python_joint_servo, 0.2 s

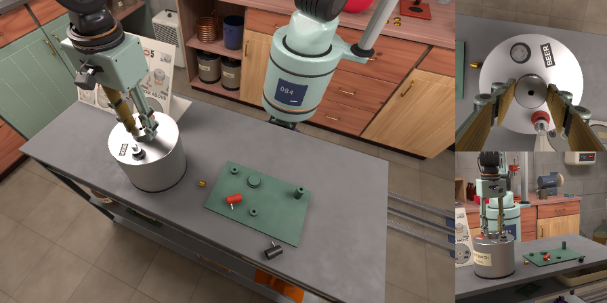R joints 26 33 107 0 40 154, 685 -321 210, 0 0 -100, 0 -100 0, 56. Torso joints 153. Camera 960 50 671, -53 -22 -82, -40 92 1
arm.servo_j([0.455, 0.578, 1.868, 0.002, 0.693, 2.688])
arm.gripper.move(0.056)
torso.move(0.153)

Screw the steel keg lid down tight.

arm.servo_j([0.458, 0.572, 1.870, 0.003, 0.695, 2.685])
arm.gripper.move(0.046)
